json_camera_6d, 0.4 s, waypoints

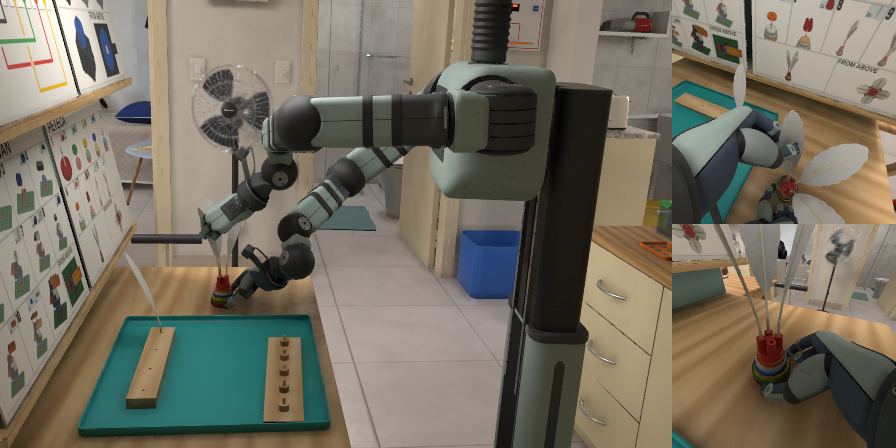R -228 159 1462, -73 68 8, -14 -26 95, 27, tips 13 13 105, 13 68 105, 5 38 53, -8 36 46. L -257 12 1392, -45 44 77, 64 -44 63, 0, tips 14 -34 104, 20 -42 105, 5 -43 105, -8 -36 47. Base. Camera 1364, 4 -96 -27
{"right": {"position": [-0.228, 0.159, 1.462], "rotation": [-0.665, -0.689, -0.288, -0.142, -0.261, 0.955], "gripper": 0.027, "thumb": [0.013, 0.013, 0.105], "index": [0.013, 0.068, 0.105], "middle": [0.005, 0.038, 0.053], "ring": [-0.008, 0.036, 0.046]}, "left": {"position": [-0.257, 0.012, 1.392], "rotation": [-0.621, -0.779, 0.087, 0.642, -0.442, 0.627], "gripper": 0.000, "thumb": [0.014, -0.034, 0.104], "index": [0.020, -0.042, 0.105], "middle": [0.005, -0.043, 0.105], "ring": [-0.008, -0.036, 0.047]}, "base": [0.000, 0.000, 0.000]}

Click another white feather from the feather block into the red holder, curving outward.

{"right": {"position": [-0.227, 0.163, 1.461], "rotation": [-0.669, -0.685, -0.290, -0.148, -0.259, 0.954], "gripper": 0.012, "thumb": [0.011, 0.023, 0.103], "index": [0.014, 0.057, 0.105], "middle": [0.005, 0.038, 0.053], "ring": [-0.008, 0.036, 0.046]}, "left": {"position": [-0.256, 0.023, 1.396], "rotation": [-0.626, -0.775, 0.093, 0.641, -0.443, 0.626], "gripper": 0.000, "thumb": [0.013, -0.049, 0.096], "index": [0.017, -0.034, 0.102], "middle": [0.004, -0.036, 0.102], "ring": [-0.008, -0.037, 0.047]}, "base": [0.000, 0.000, 0.000]}
